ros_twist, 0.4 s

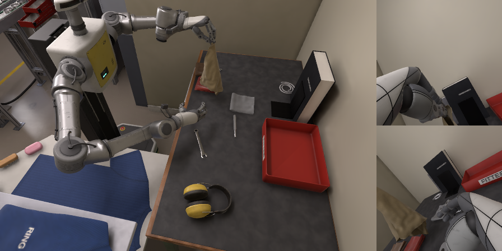R 626 -157 1061, -7 95 -31, 100 7 0, 81, tips 11 3 134, 25 101 136, 6 101 136, -11 101 131. L 680 37 1289, 65 -7 -75, -76 -12 -64, 0, tips 18 -46 135, 18 -56 136, 6 -48 132, -11 -51 132. Base. Camera 748 -878 1820, -12 61 -78, 98 19 -1

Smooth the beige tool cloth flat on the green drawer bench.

right_twist: {linear: {x: -0.038, y: 0.054, z: 0.011}, angular: {x: -0.02, y: 0.00, z: -0.50}}
right_gripper: {position: 0.059}
right_thumb: {thumb_x: 0.000, thumb_y: 0.011, thumb_z: 0.000}
right_index: {index_x: 0.000, index_y: -0.036, index_z: 0.000}
right_middle: {middle_x: 0.000, middle_y: -0.019, middle_z: 0.000}
right_ring: {ring_x: 0.000, ring_y: -0.019, ring_z: 0.000}
left_twist: {linear: {x: 0.000, y: 0.000, z: 0.000}, angular: {x: 0.00, y: 0.00, z: 0.00}}
left_gripper: {position: 0.000}
left_thumb: {thumb_x: 0.000, thumb_y: 0.000, thumb_z: 0.000}
left_index: {index_x: 0.000, index_y: 0.000, index_z: 0.000}
left_middle: {middle_x: 0.000, middle_y: 0.000, middle_z: 0.000}
left_ring: {ring_x: 0.000, ring_y: 0.000, ring_z: 0.000}
cmd_vel: {linear: {x: 0.000, y: 0.000}, angular: {z: 0.000}}
